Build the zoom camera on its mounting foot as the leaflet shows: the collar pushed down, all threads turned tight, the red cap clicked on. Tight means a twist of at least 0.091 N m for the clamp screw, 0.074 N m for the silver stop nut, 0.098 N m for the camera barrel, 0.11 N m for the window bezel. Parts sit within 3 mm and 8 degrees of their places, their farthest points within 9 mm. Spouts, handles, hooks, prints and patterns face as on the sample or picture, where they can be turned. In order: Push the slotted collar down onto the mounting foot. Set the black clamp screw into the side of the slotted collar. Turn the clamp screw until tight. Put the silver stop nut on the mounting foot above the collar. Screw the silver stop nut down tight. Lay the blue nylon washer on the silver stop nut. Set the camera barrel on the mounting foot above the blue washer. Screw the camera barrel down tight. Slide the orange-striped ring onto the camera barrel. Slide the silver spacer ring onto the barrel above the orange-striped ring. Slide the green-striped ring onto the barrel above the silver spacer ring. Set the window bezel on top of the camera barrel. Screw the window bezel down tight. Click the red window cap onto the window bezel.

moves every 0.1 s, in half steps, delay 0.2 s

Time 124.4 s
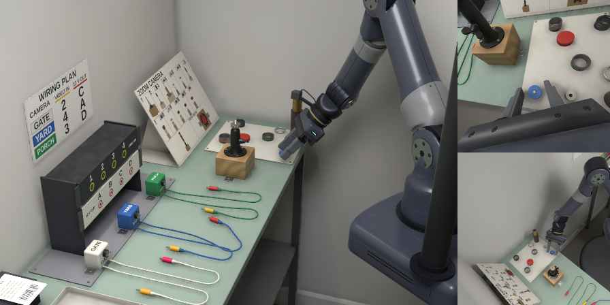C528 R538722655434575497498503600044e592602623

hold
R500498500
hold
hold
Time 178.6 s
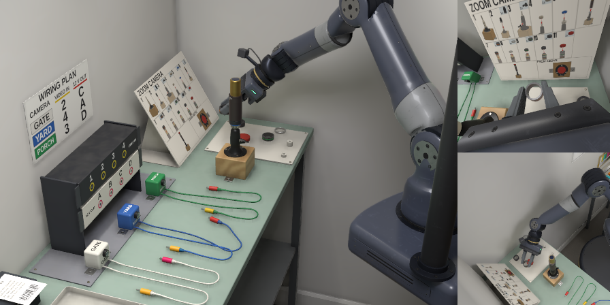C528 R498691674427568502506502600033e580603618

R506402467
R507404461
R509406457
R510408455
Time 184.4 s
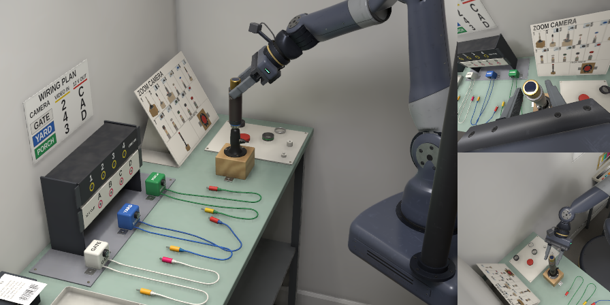C528 R504669639427568503506502600048e597582587

R578486524500506500500
R573516546500510500500
R561546562500512498500
R549564571500514498500
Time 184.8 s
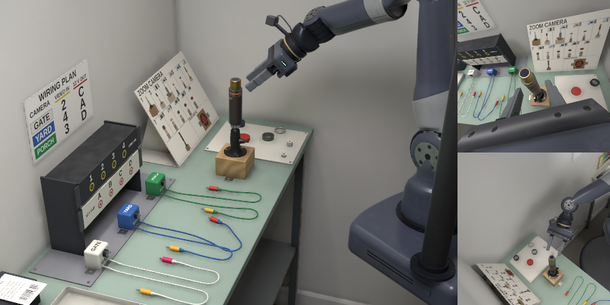C528 R520666645427568506510502599048e604580584

R543570572500516498500
R541572574500516498500
R541570574500514498500
R543570572500514498500
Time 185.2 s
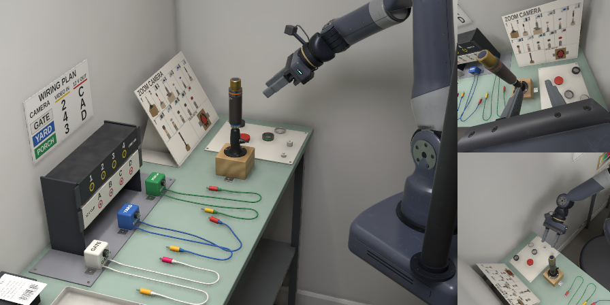C528 R529679659428569513520502598048e601584597

R543570572500516498500
R541570572500514500500
R539570572500514500500
R534566567500514498500
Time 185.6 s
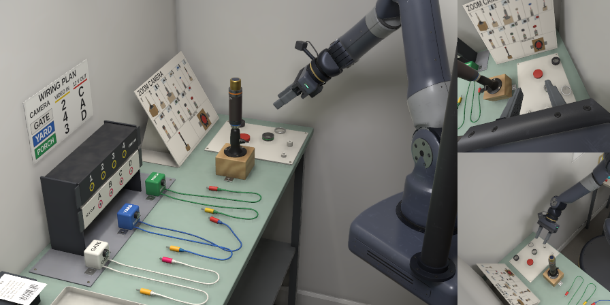C528 R537695675431569520530502595048e599592613

R527562558500512498500
R513552540500508498500
R497538520
R493518507500502500500
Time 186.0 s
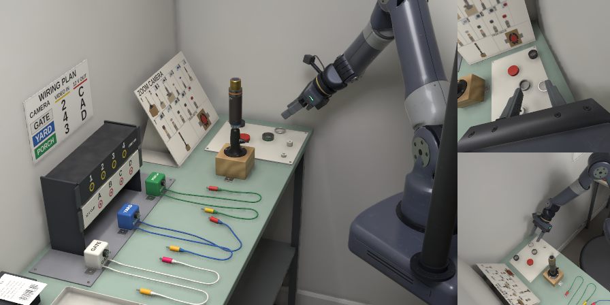C528 R544710689433570526538502592048e598602626

R498504502
hold
hold
hold
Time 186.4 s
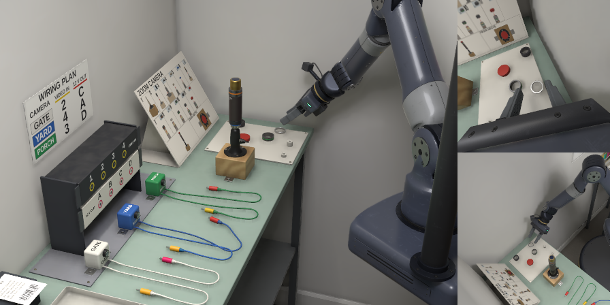C528 R543713691434570527540502592048e597604627

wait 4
R500498498
hold
hold
hold
R496510503
R489524509
R483534510
R481534510
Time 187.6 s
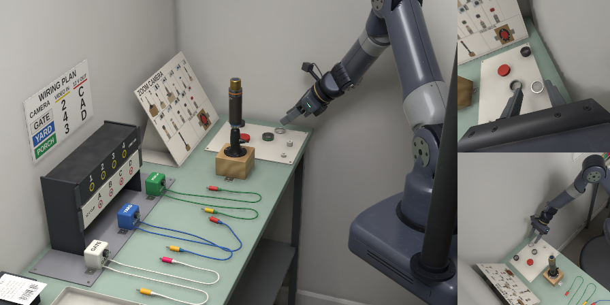C528 R542715691434570527540502592048e596606629

R485528508
R489520505
R494510501
hold
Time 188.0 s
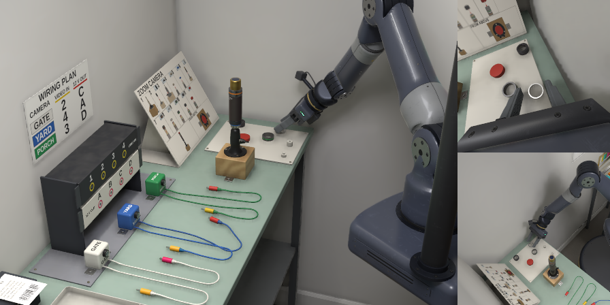C528 R538722693434570527540502592048e593611633

hold
hold
R502498498500500500481
hold
hold
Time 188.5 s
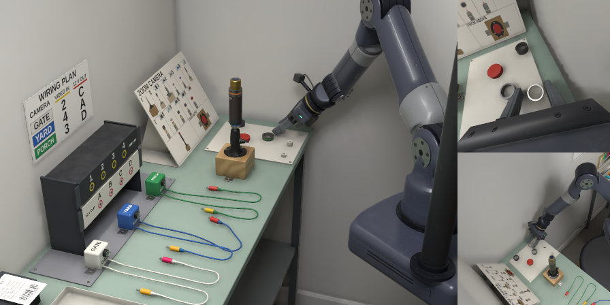C528 R538723693434570527540502592046e593611633

hold
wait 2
R500498500500500500495
hold
hold
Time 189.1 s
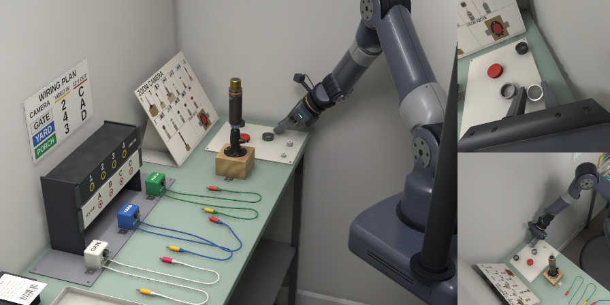C528 R538723693434570527540502592033e593611633

hold
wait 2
R501478496
R499454492
R489430478500496500500
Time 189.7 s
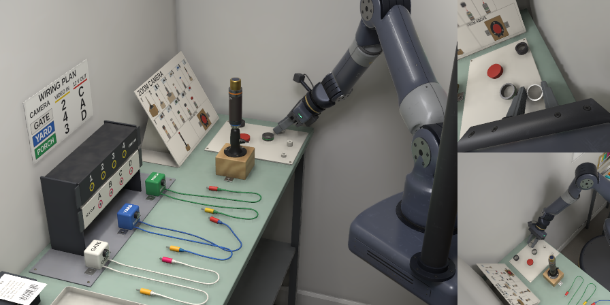C528 R537721693434570527540503592033e593610632

R478416463500494500500
R472408452500494500500
R468408448500494500500
R467408445500492500500
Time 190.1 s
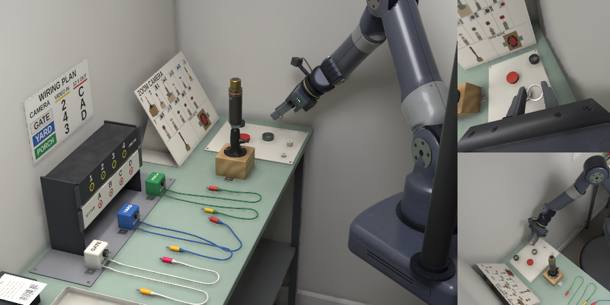C528 R533704686433570525537502593033e594599621

R467410445500492502500
R467412443500492502500
R465412441500490500500
R463412439500490500500
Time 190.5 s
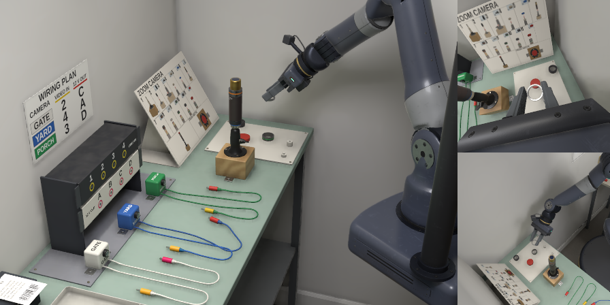C528 R526685674432570521532502595033e596588605

R462416437500490500500
R460422434500490500500
R458424432500490502500
R456428430500490502500
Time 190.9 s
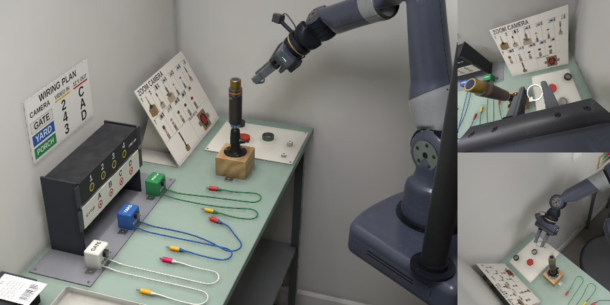C528 R517666660431571516524502597033e600582591

R455434426500490500500
R455456428500490500500
R460482434500490500500
R475512459
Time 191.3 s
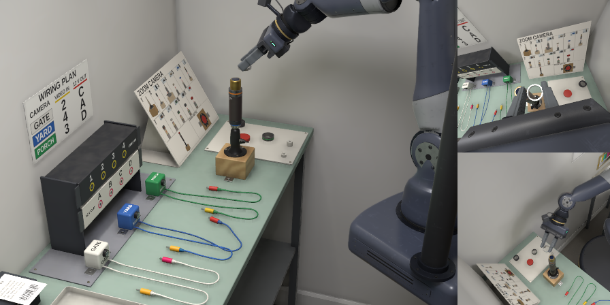C528 R508653645430571511518501598033e603579581

R490528485
R498522498
R502508500
hold
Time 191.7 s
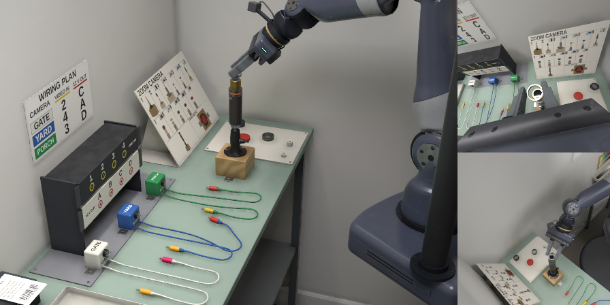C528 R504657639430571510515501599033e601580581

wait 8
R504500502
R503502504
R503504504
R502504502
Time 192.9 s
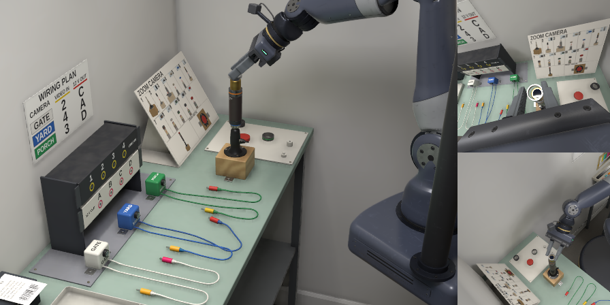C528 R504658639430571510515501599033e601580581

R502504500
R502506500
R502508500
R502510500
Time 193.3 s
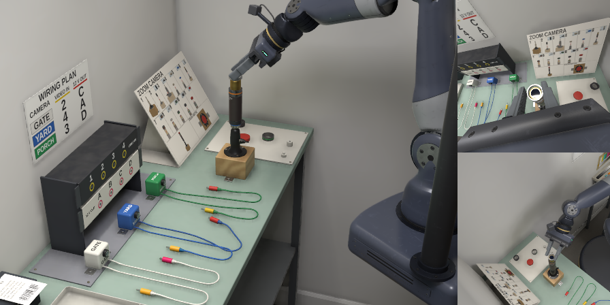C528 R504659640430571510515501599033e601580582

R502512498
R502514500
R502510500
R502508500
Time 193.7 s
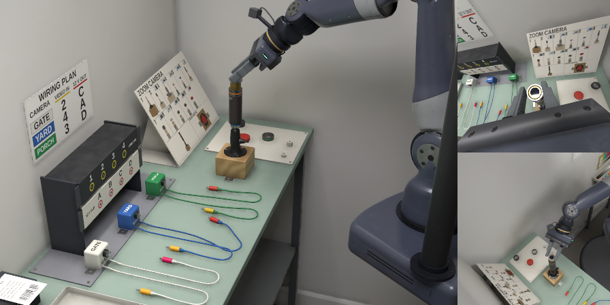C528 R504661640430571509515502599033e600580582

R502508500
R502510500
R502510500
R500510500
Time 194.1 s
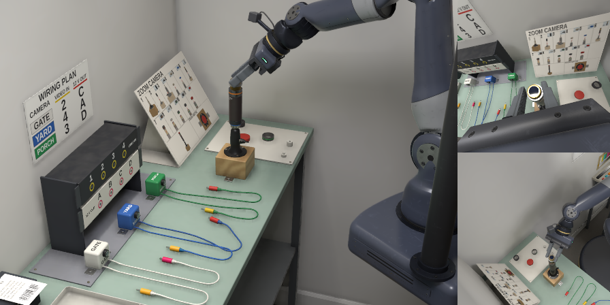C528 R504663640430571510515502599033e599580583

R502508500500498500515
hold
hold
hold
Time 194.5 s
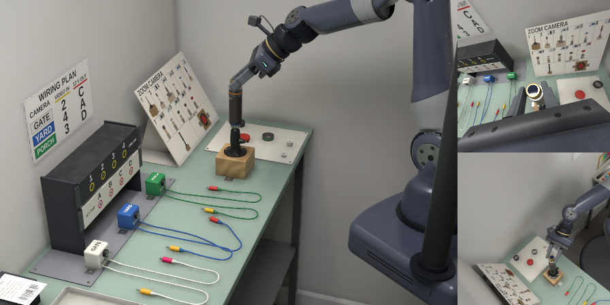C528 R504665640430571509514502599042e598581584

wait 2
R516488498
R535478496500500500503
R558478501
R573486513
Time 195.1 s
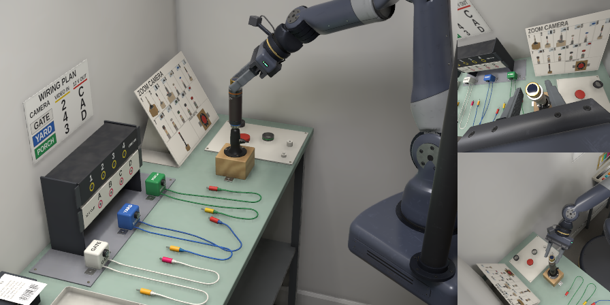C528 R507664640430571509514502599048e601580582

R566518535
R552552553
R539572561
R531576560
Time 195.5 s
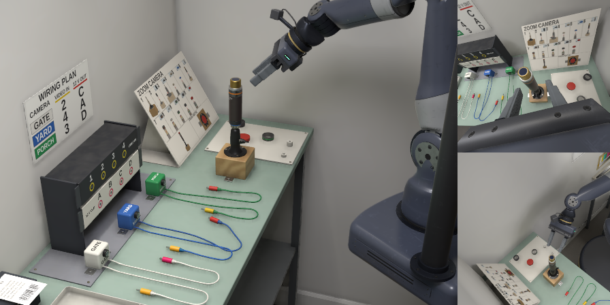C528 R520665645429570509514502599051e604580583

R529576560
R529576560
R529576560
R529576560
